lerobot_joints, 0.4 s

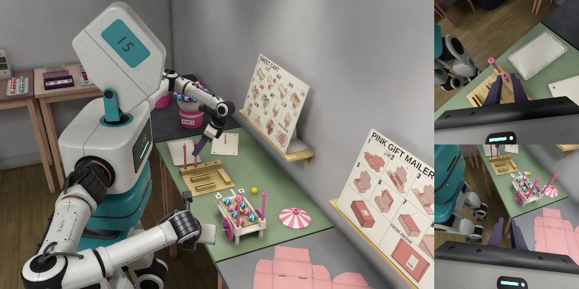R joints 119 84 -118 125 -55 63 -55, 346 -200 212, 3 65 -76, 100 -4 0, 20. L joints 91 82 -103 112 98 -107 -156, 247 428 113, -50 6 -87, 12 99 0, 26. Torso joints 373. Base. Camera 481 -1050 1054, -8 85 -52, 99 10 1
{"right_j1.pos": 119.3, "right_j2.pos": 83.9, "right_j3.pos": -118.3, "right_j4.pos": 125.4, "right_j5.pos": -55.1, "right_j6.pos": 62.9, "right_j7.pos": -54.9, "right_grip.pos": 16, "left_j1.pos": 91.1, "left_j2.pos": 82.0, "left_j3.pos": -102.6, "left_j4.pos": 112.4, "left_j5.pos": 97.8, "left_j6.pos": -106.8, "left_j7.pos": -155.7, "left_grip.pos": 20, "t1.pos": 372.7, "forward.pos": 0.0, "left.pos": 0.0, "turn_left.pos": 0.0}

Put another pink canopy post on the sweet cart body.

{"right_j1.pos": 119.3, "right_j2.pos": 83.9, "right_j3.pos": -118.3, "right_j4.pos": 125.4, "right_j5.pos": -55.1, "right_j6.pos": 62.9, "right_j7.pos": -54.9, "right_grip.pos": 16, "left_j1.pos": 91.1, "left_j2.pos": 82.0, "left_j3.pos": -102.6, "left_j4.pos": 112.4, "left_j5.pos": 97.9, "left_j6.pos": -106.9, "left_j7.pos": -155.7, "left_grip.pos": 0, "t1.pos": 372.7, "forward.pos": 0.0, "left.pos": 0.0, "turn_left.pos": 0.0}
